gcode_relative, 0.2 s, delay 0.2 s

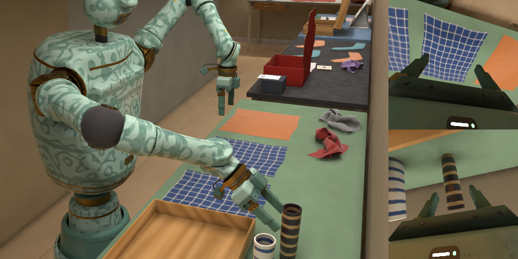R 682 -231 919, 76 1 -65, -1 100 -1, 73. L 389 325 982, 0 0 -100, 0 100 0, 110. Base. Camera 807 -1144 1512, -32 87 -38, 94 35 0

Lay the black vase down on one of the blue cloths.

T1 G91 G1 X13.2 Y-0.2 Z-10.0 A0.0 B-0.1 C-0.1 S62.4
